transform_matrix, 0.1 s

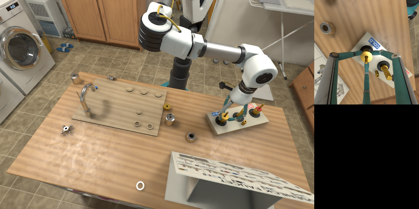R 571 -245 76, 0 0 -100, 12 99 0, 32, tips 0 -23 199, 19 12 199, -19 11 199. Base. Camera 699 -757 698, -47 36 -81, 56 83 5
matrix: -0.993 0.117 -0.003 0.571 0.117 0.993 0.000 -0.245 0.003 -0.001 -1.000 0.076; gripper: 0.032; thumb: 0.000 -0.023 0.199; index: 0.019 0.012 0.199; middle: -0.019 0.011 0.199
base: 0.000 0.000 0.000

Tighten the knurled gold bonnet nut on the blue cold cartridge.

matrix: -0.704 0.710 -0.004 0.569 0.710 0.704 0.003 -0.246 0.004 -0.001 -1.000 0.077; gripper: 0.017; thumb: 0.000 0.004 0.189; index: -0.016 -0.009 0.183; middle: 0.014 -0.009 0.183
